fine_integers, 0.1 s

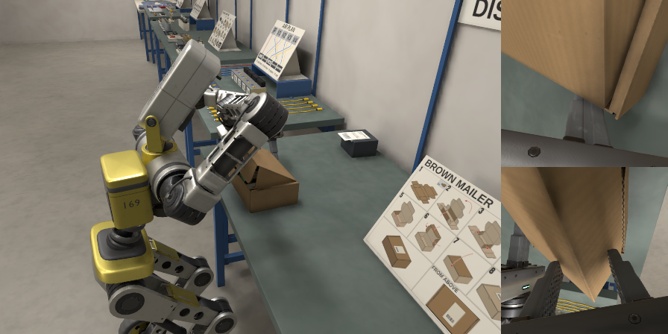R 335 91 155, 35 40 -85, -93 8 -35, 51. L 485 104 68, -11 -61 -79, 6 79 -61, 0. Base. Camera -143 -995 724, 38 79 -48, 90 -43 1
33485,9100,15547,-18255,18279,451,5071,48528,10417,6794,-1405,-28867,9861,0,0,0,0

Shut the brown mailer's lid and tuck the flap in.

33555,9120,14647,-17976,17486,-788,5366,48536,10446,6779,-1405,-28861,9858,27,-15,-1,-1
